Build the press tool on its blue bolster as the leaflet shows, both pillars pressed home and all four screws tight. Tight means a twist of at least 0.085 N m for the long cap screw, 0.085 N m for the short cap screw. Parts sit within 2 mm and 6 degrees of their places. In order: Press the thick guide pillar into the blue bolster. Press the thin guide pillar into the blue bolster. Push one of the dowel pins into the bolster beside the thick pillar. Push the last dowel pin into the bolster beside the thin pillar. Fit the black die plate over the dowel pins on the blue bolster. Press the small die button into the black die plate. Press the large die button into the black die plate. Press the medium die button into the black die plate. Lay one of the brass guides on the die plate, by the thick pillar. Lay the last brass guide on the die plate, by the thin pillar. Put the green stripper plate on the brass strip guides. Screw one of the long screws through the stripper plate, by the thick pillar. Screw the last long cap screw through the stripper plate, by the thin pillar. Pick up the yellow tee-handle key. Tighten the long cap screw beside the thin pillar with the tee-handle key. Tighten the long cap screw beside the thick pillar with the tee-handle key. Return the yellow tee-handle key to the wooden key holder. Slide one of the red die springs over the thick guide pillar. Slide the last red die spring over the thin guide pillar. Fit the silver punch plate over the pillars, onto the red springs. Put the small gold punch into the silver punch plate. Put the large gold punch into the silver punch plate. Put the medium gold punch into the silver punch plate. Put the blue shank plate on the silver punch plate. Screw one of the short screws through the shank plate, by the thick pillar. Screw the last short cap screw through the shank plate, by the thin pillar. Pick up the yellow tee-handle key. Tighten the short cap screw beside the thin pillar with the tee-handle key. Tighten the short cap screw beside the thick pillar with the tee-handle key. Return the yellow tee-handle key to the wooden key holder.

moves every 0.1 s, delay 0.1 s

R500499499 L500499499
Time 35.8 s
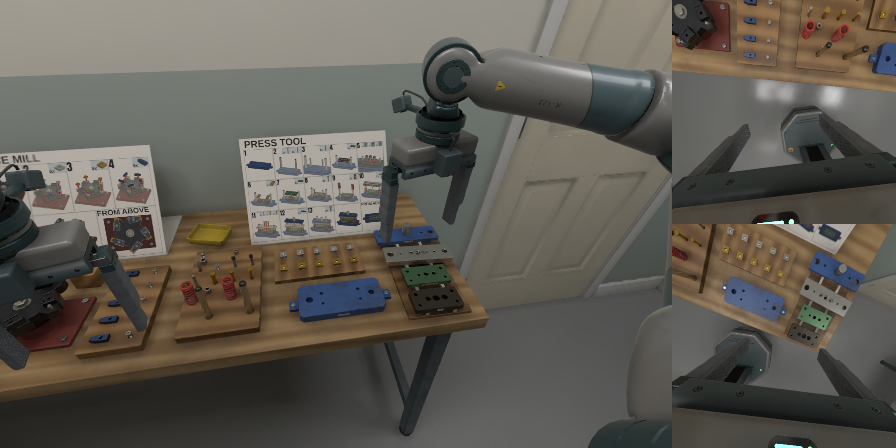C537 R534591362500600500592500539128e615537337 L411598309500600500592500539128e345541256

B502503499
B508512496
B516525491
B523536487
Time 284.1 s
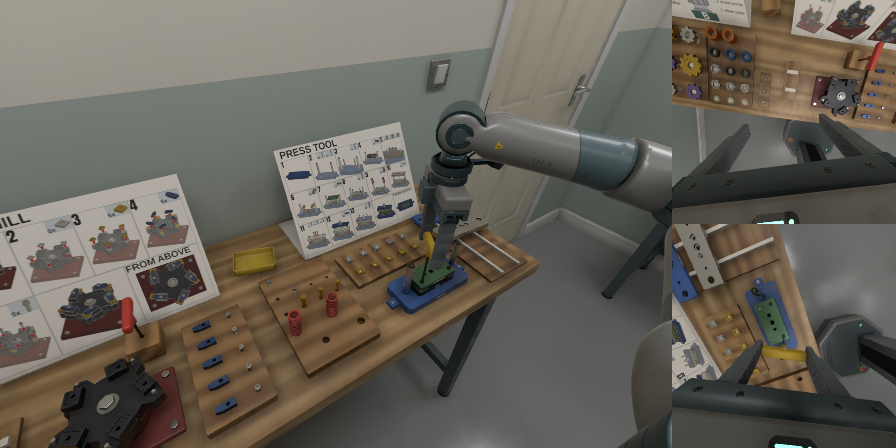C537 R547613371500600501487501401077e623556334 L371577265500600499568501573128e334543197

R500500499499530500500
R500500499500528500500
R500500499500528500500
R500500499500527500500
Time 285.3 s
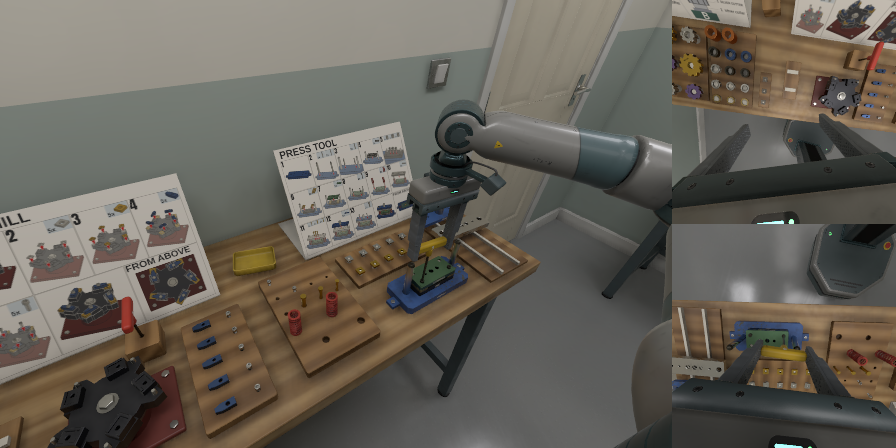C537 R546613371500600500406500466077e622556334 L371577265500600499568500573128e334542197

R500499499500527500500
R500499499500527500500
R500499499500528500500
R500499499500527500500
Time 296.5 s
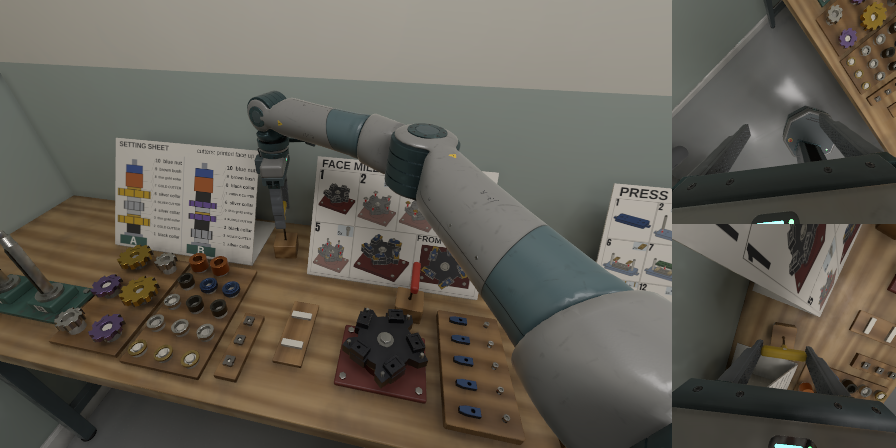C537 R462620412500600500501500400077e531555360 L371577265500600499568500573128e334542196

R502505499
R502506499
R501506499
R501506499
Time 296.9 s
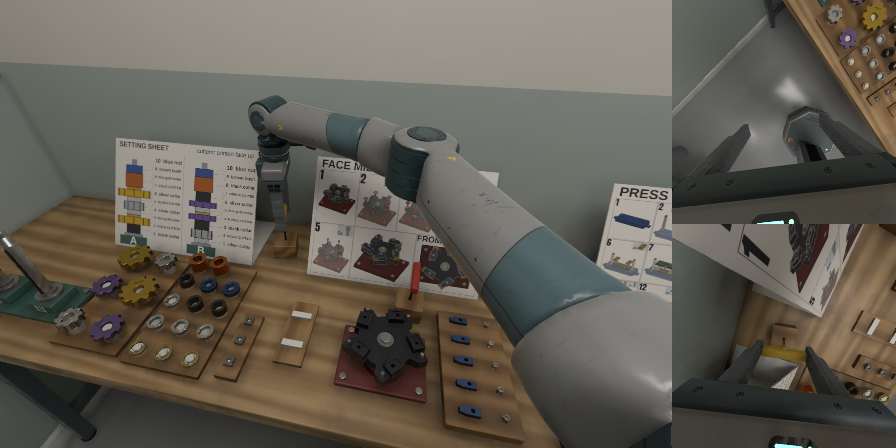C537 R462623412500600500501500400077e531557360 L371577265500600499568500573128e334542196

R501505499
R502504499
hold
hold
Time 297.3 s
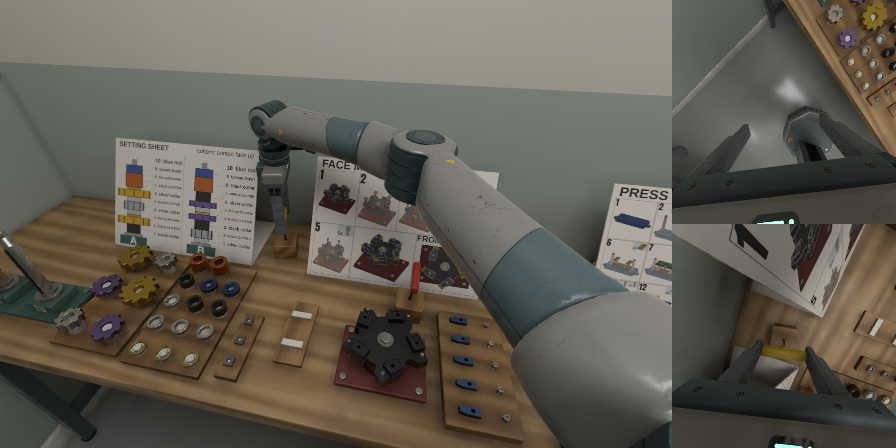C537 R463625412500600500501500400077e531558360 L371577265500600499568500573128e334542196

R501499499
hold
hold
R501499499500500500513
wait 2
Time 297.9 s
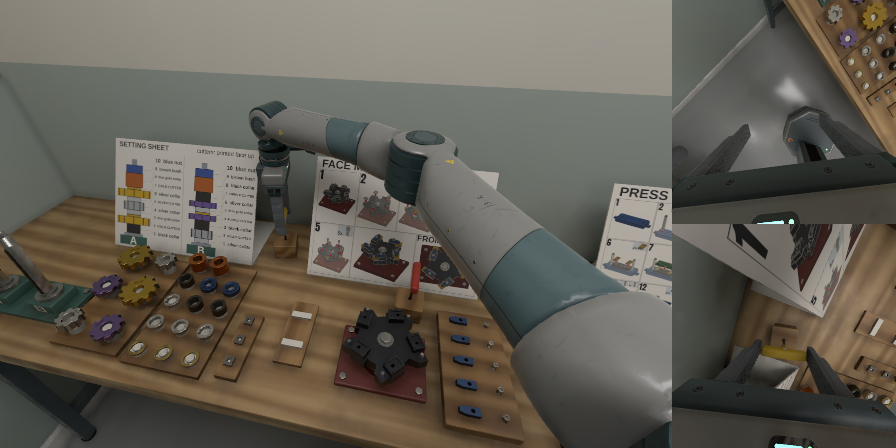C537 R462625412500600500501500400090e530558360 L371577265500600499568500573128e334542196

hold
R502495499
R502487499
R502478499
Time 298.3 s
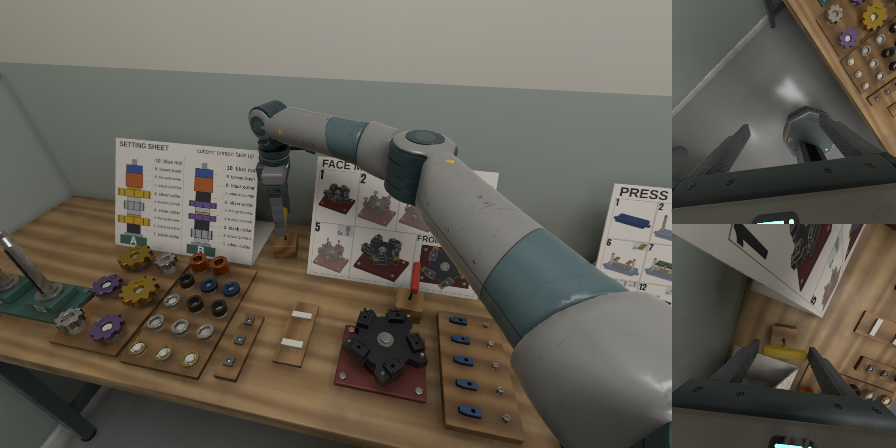C537 R462623412500600500501500400090e531557360 L371577265500600499568500573128e334542196

R501472499
R503473489500498501500
R504477471500494501500
R508485454500490500500
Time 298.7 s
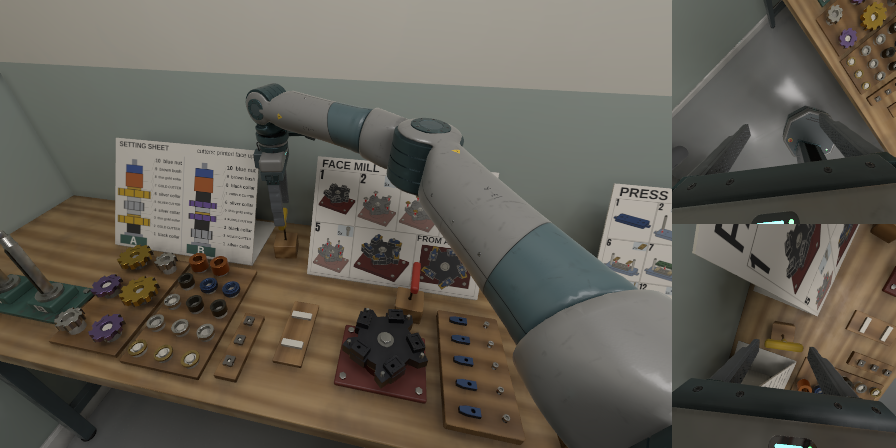C537 R463614408500600500504500400090e535552361 L371577265500600499568500573128e335542196

R508492445500488500500
R509496442499488500460
R508499442499488500460
R508499442499488500462e519500501
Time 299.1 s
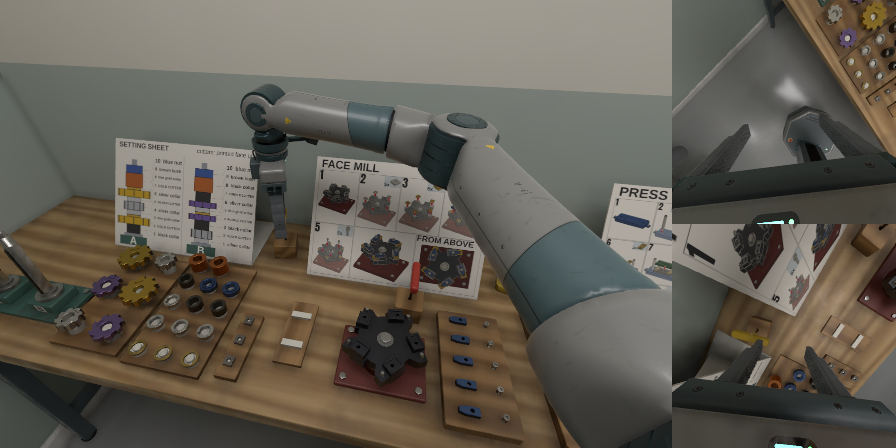C537 R465612388500600501519501402050e547552362 L371577265500600499568500573128e334542196

R508499442499488500500e517498500
R508499442499488500500
R508500442498488500500
R507500448498489500500
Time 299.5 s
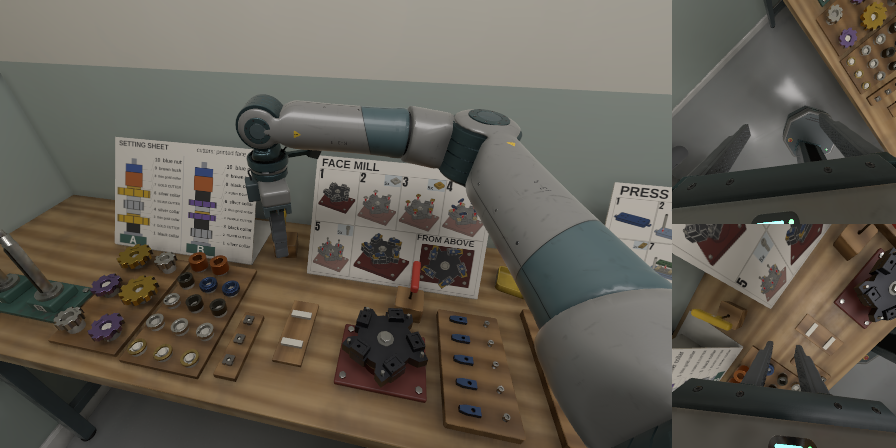C537 R468611368499600501534501406040e553550362 L371576265500600499568500573128e334542197

R506502457499491499500
R504502470499494499500
R503501484
R502500494
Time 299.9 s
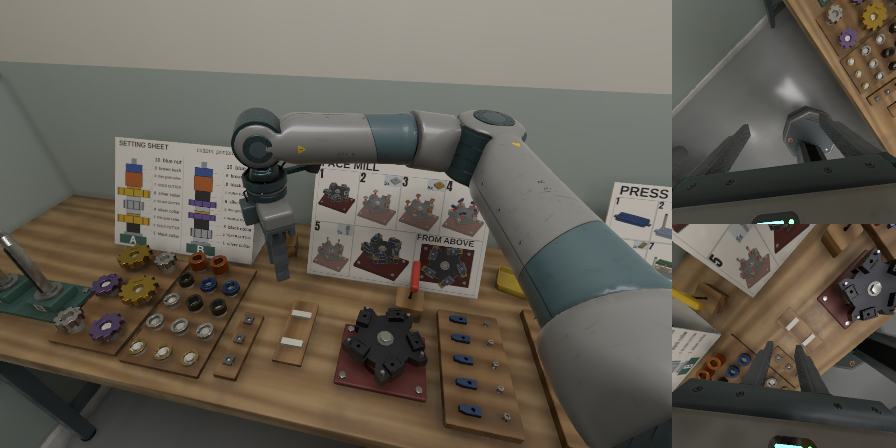C537 R469612356500600501542501409040e554551362 L371576265500600499568500573128e334542197

hold
hold
hold
B499498497
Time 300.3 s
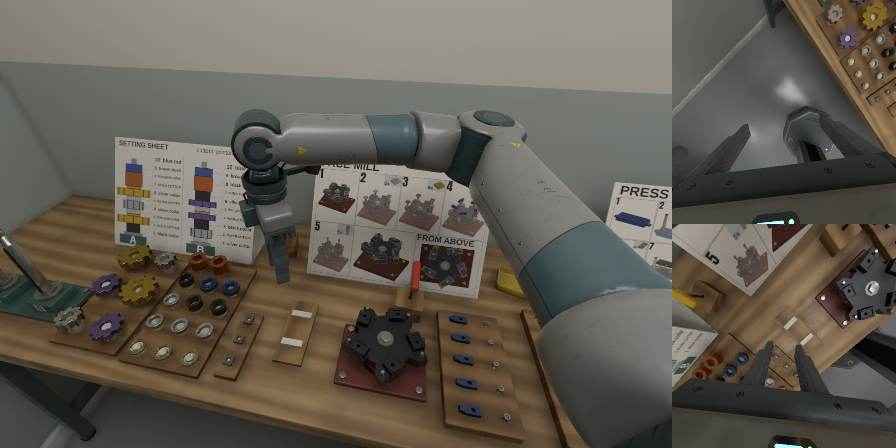C537 R469612356500600500542500409040e554551362 L371576265500600499568500573128e334542197

B495491488
B488481476
B482471463
B476462452
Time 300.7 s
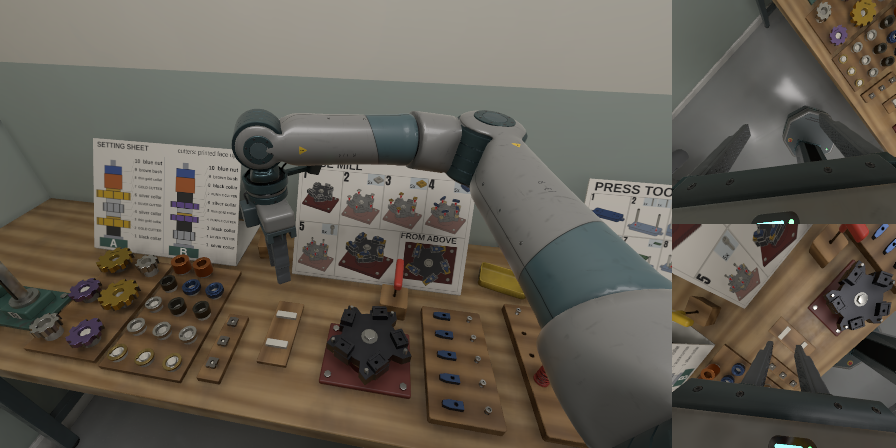C537 R470612356501600500542500409040e556551362 L372577265501600500568500573128e336542197

B472455443
B468451437
B466448432
B464447429
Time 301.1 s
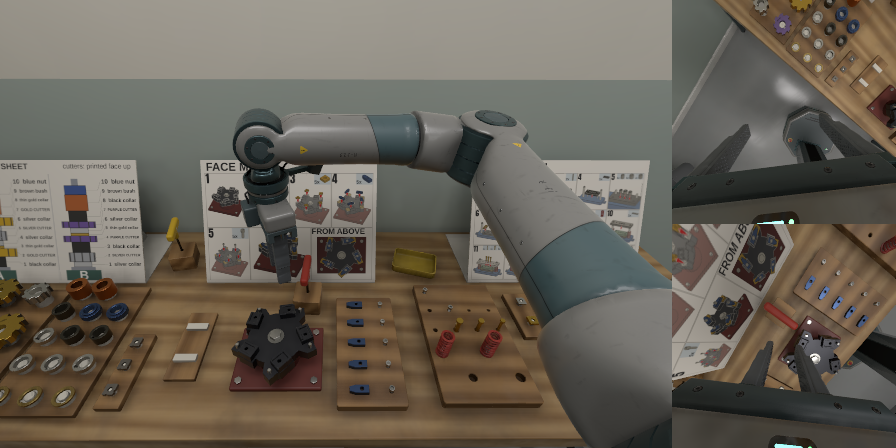C537 R470612355500600500542500409040e554551361 L372576265500600499568500573128e335542196

B464447429
B466449432
B469452437
B473458444
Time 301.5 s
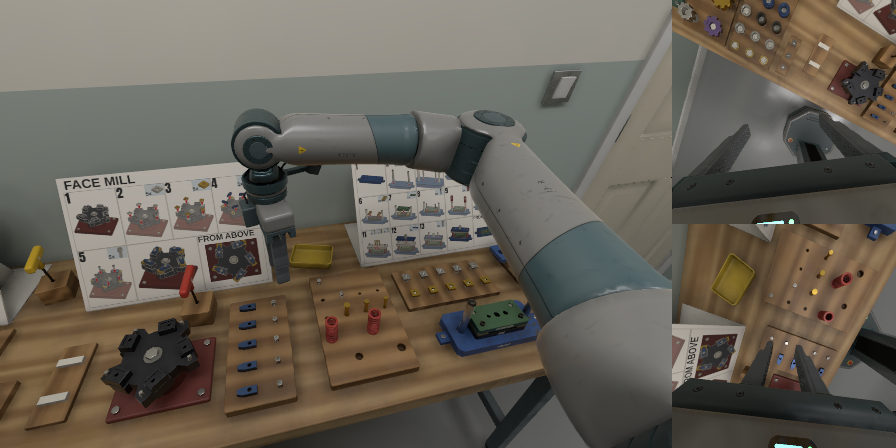C537 R469612355500600500542500409040e553551361 L371576265500600499568501573128e333542196

B478465454
B484474465
B489483477
B495493490
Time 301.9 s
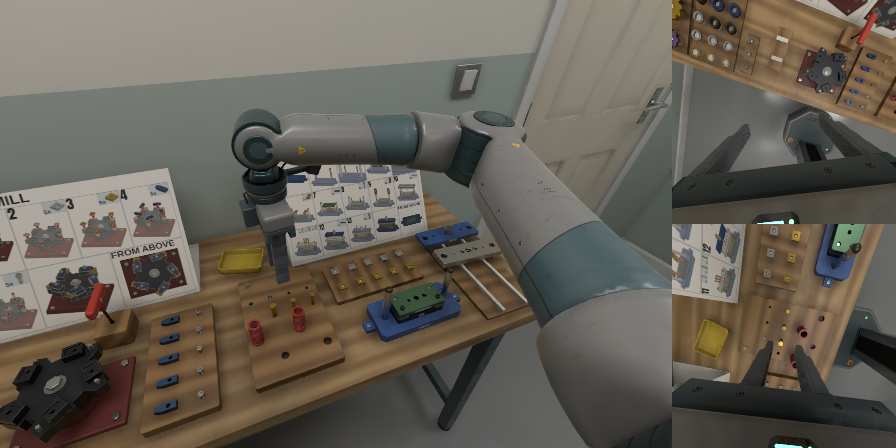C537 R468612356500600500542500409040e552551362 L371576265499600499568501573128e333542197

hold
hold
hold
hold
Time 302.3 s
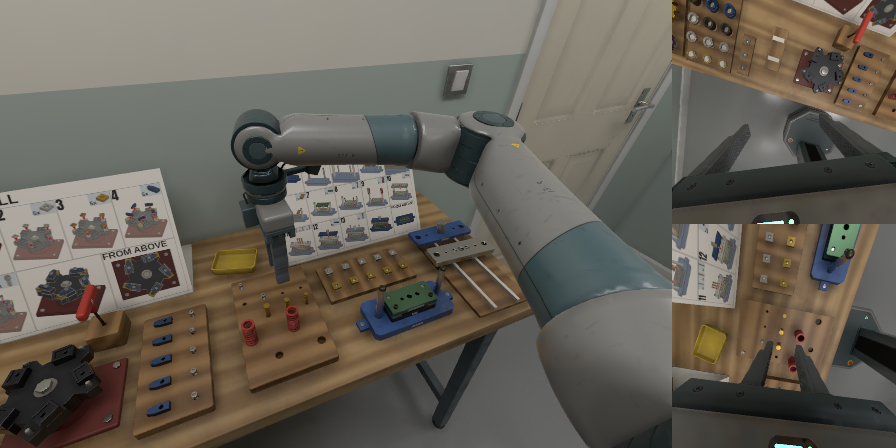C537 R469612356501600500542500409040e554551362 L371577265500600499568500573128e335542197

hold
R502494499 Le500495501
R501492498
R505501492500501500500
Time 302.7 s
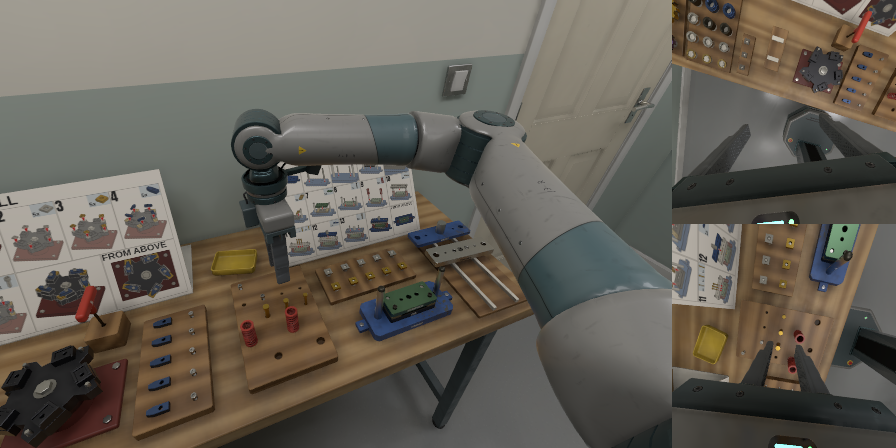C537 R469612356500600500542500409040e553551362 L371578265500600499568501573128e334543196

R511516485500502500500
R514527481500503501500
R514530482500503501500
R511527485
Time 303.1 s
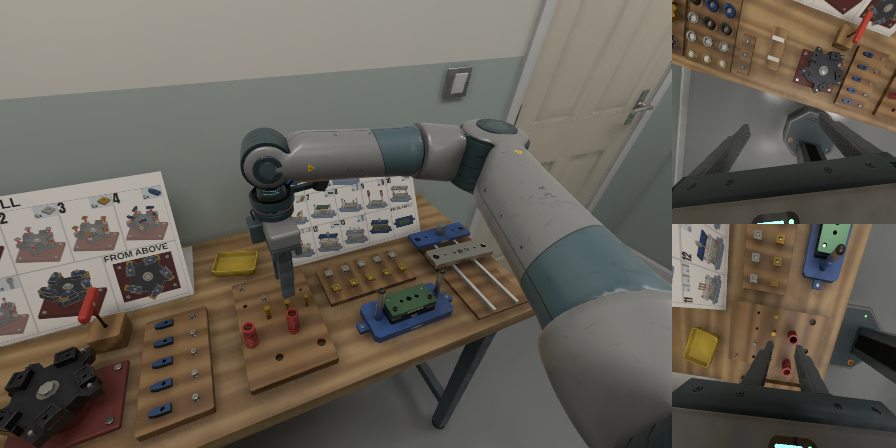C537 R473620350500600500539500408040e557556362 L371578265500600499568500573128e334543196

R508521489500502500500
R506516492
R504511495
R503506497
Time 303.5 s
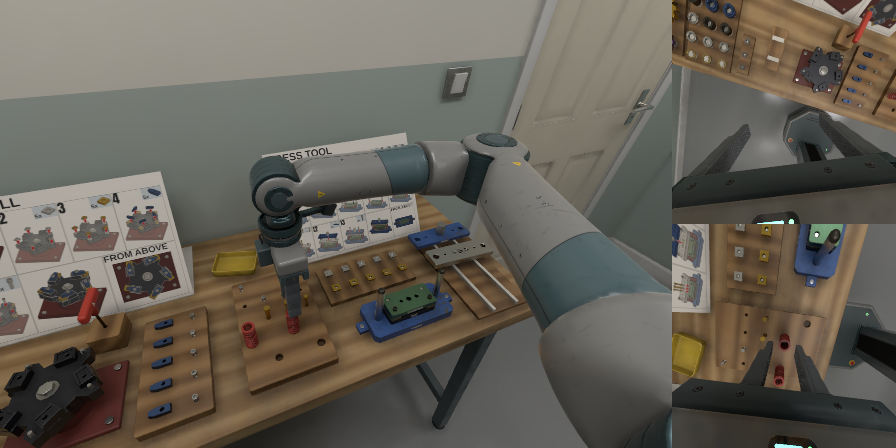C537 R475627347500600500537500407040e559560362 L371578265500600499568500573128e334543196

hold
R501500499
hold
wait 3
R500505500
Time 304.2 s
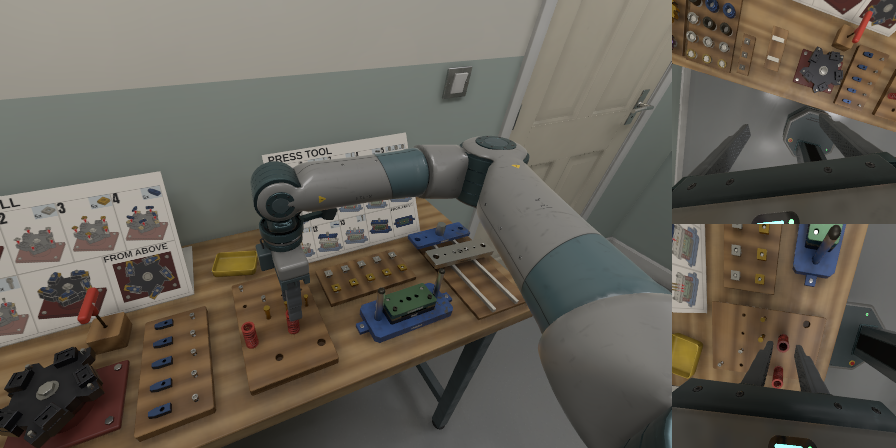C537 R475628347500600500537500407040e559561362 L371578265500600499568500573128e334543196

R498512500
R498520499
R500523500
R501519499
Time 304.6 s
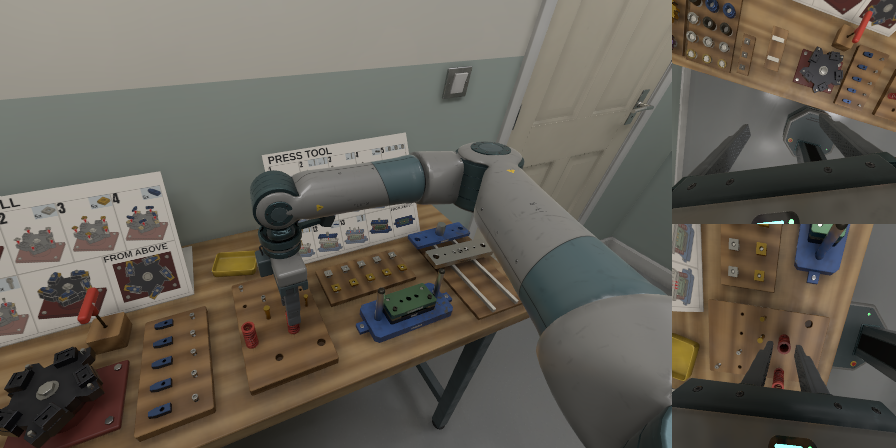C537 R474634347500600500537500407040e558564361 L371578265500600499568500573128e334543196

R502511500
R501504499
hold
hold
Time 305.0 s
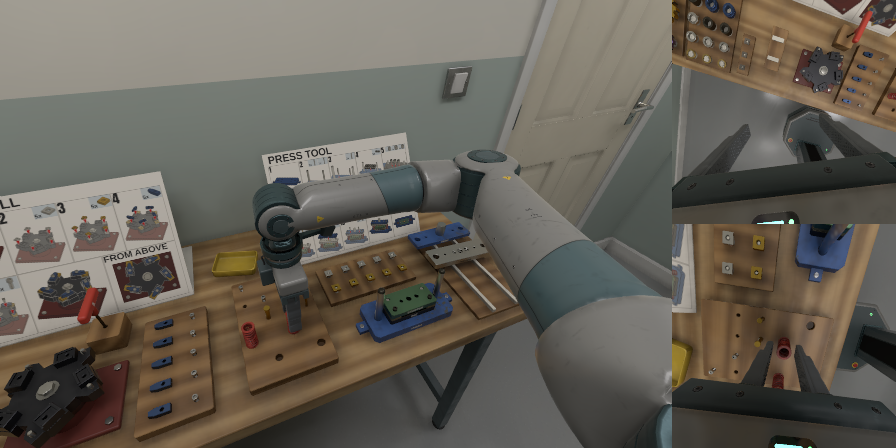C537 R474637347500600500537500407040e558566361 L371578265500600499568500573128e334543196

R501499500500500500460
hold
hold
hold
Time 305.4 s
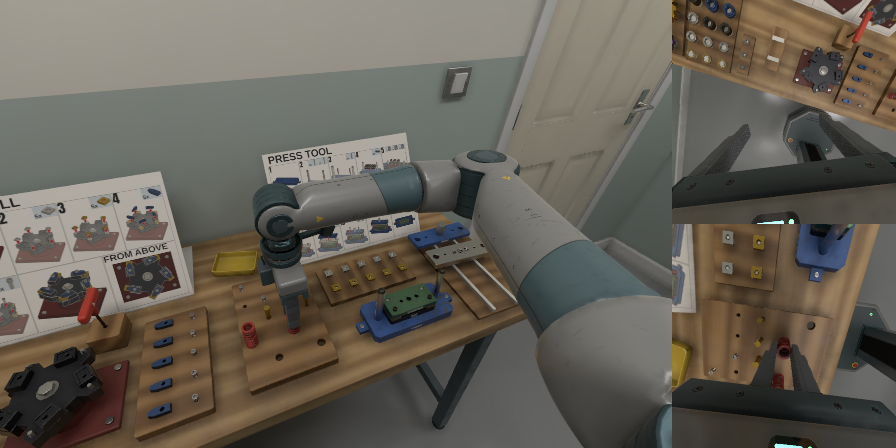C537 R474637347500600500537500407024e558566361 L371578265500600499568500573128e334543196

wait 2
R501485499
R504471500
R518460502
R535458504e534473498
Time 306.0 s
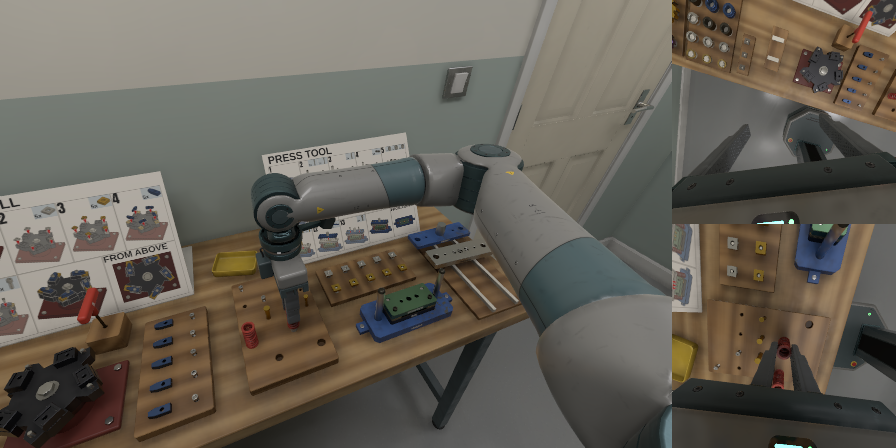C537 R476629347500600500537500407024e560562361 L371578265500600499568500573128e335543196

R549460506
R556463507
R559467508
R560469508
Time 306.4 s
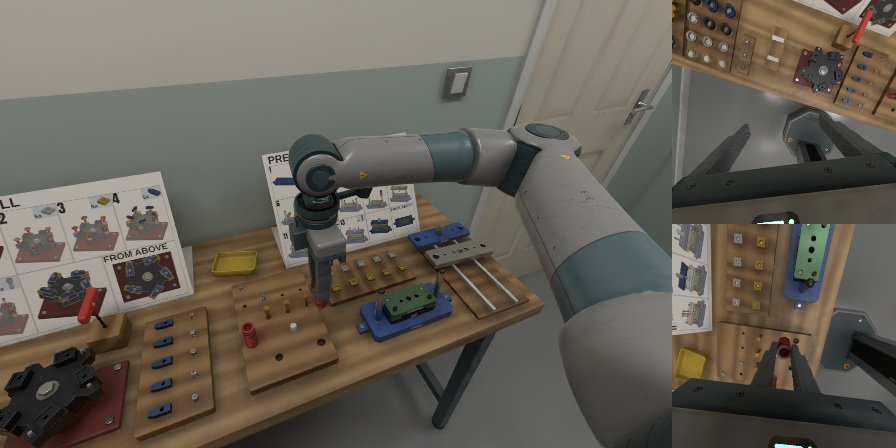C537 R494615350499600501537501407024e579554358 L371578265500600499568500573128e334543196

R560473508
R558478508
R550490507
R538502505e536500482
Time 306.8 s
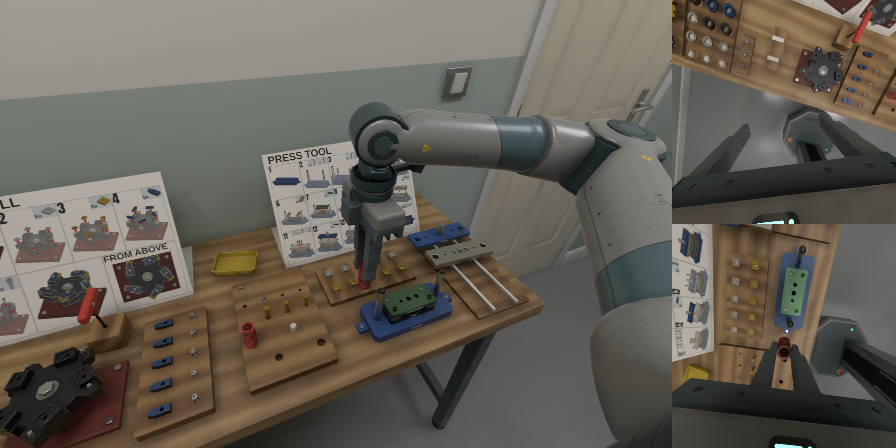C537 R515608353499600500537501407024e599551350 L371578265500600499568500573128e334543196

R522510502e519504490
R509512501e508504496
R502508499500500500500e500506500
Re501504500
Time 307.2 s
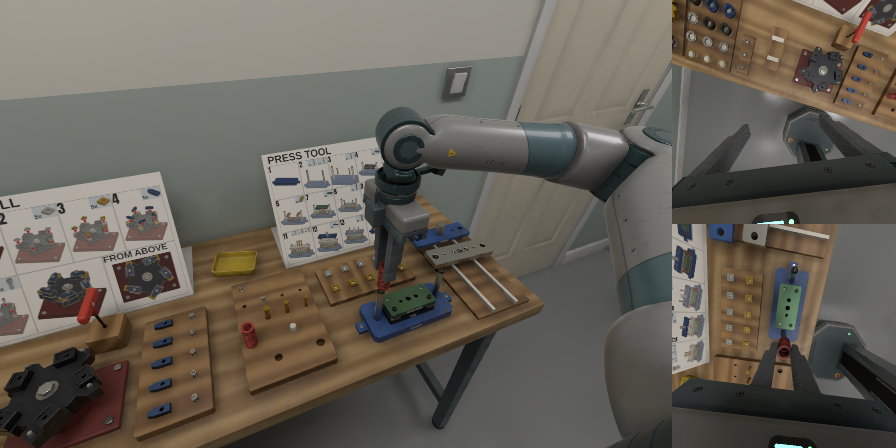C537 R520612354500600500537500407024e604553347 L371578265500600499568500573128e334543196

R501500499
hold
hold
hold
hold
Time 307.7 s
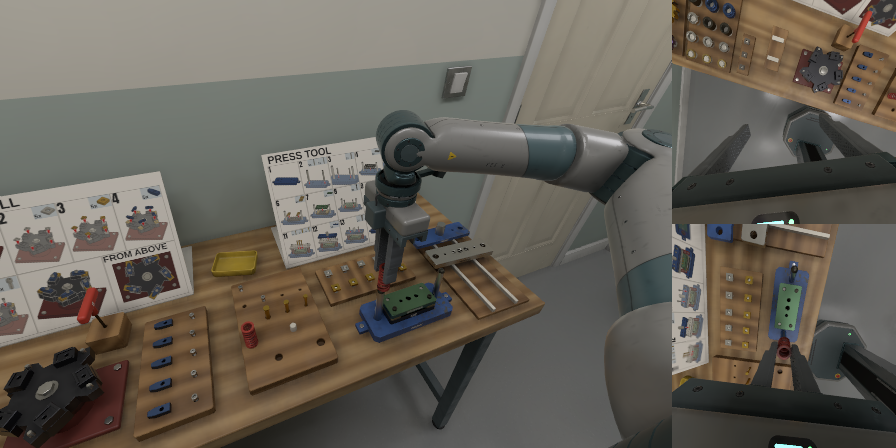C537 R520612354500600500537500407024e605553347 L371578265500600499568500573128e334543196

hold
hold
R500499499
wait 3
R500501500
R499504500
R499507499
R500509499
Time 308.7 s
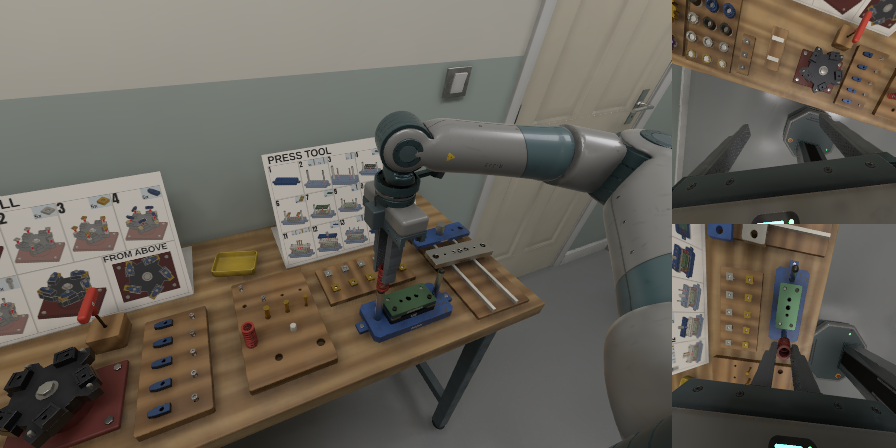C537 R520613354500600500537500407024e604553347 L371578265500600499568500573128e334543196

R500513499
R501518499
R501524499
R501528499500500500500
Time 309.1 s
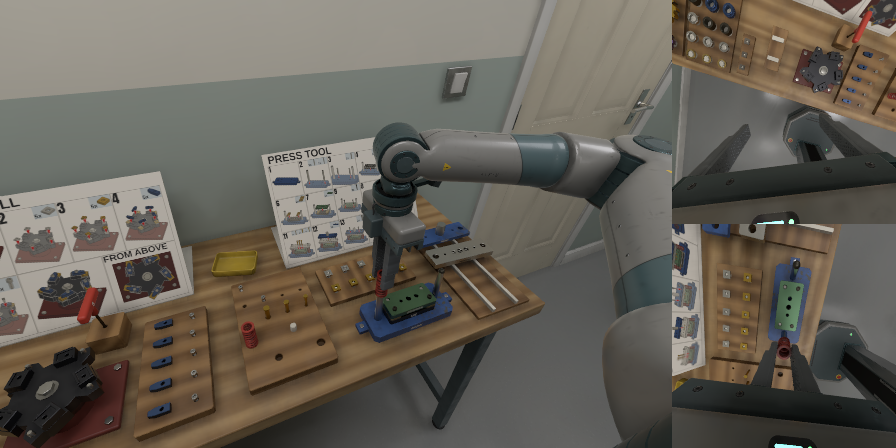C537 R519618354500600500537500407024e604557347 L371578265500600499568500573128e334543197

R501531499
R501531499e499512500
R501528499
R501523499
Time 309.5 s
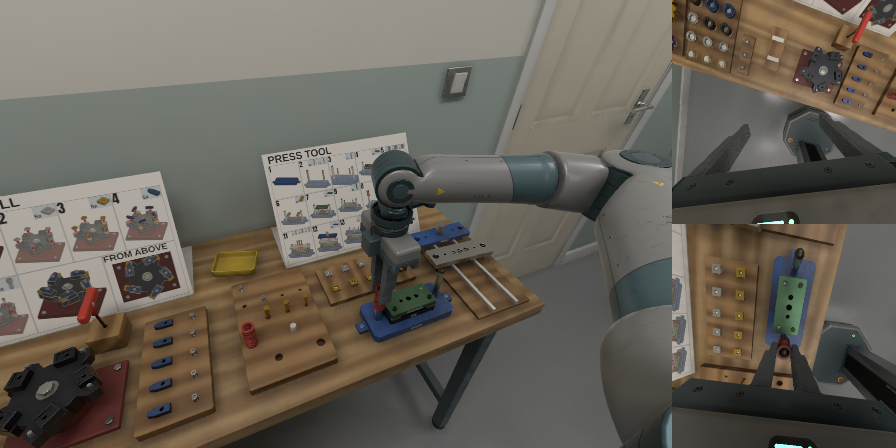C537 R519630353500600500537500407024e604562347 L371578265500600499568500573128e334543196

R501518499
R501513500
R501507500
hold
